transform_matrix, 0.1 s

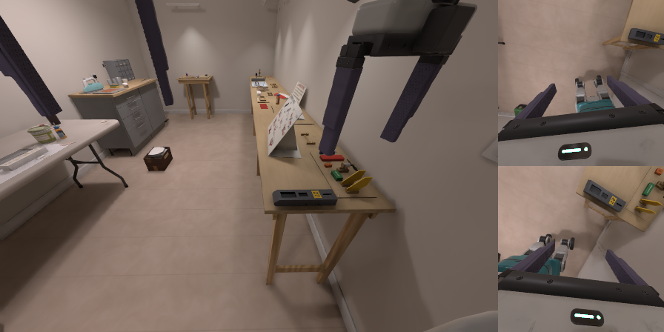R 334 -291 399, 0 0 -100, 0 -100 0, 128. L 438 69 467, 0 0 -100, 0 -100 0, 128. Base. Head -19 36. Camera 156 -29 526, 77 -27 -58, -33 -94 0
right matrix: 1.000 0.000 -0.005 0.334 0.000 -1.000 0.000 -0.291 -0.005 0.000 -1.000 0.399; gripper: 0.128
left matrix: 1.000 0.002 -0.002 0.438 0.002 -1.000 -0.002 0.069 -0.002 0.002 -1.000 0.467; gripper: 0.128
base: 0.000 0.000 0.000
head: -0.333 0.621

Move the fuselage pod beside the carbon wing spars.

right matrix: 1.000 0.000 0.000 0.330 0.000 -1.000 0.000 -0.291 0.000 0.000 -1.000 0.400
left matrix: 1.000 0.002 0.001 0.435 0.002 -1.000 -0.001 0.069 0.001 0.001 -1.000 0.469
base: 0.029 0.001 0.054
